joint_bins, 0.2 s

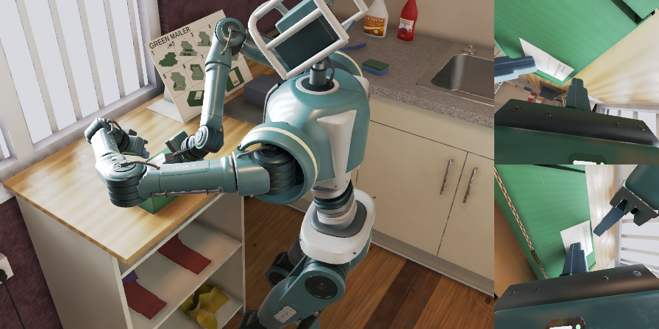R joints 113 -10 -122 108 -118 81 45, 441 48 979, 75 -13 -65, 64 -12 76, 0. L joints 87 31 -96 76 -51 61 -55, 526 39 980, -11 -67 -73, 99 1 -16, 0. Torso joints 416. Base. Camera -248 1047 1832, 33 -74 -59, -92 -40 -1

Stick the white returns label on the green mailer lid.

128 128 128 127 129 128 128 0 128 128 128 128 128 128 128 0 128 128 128 128
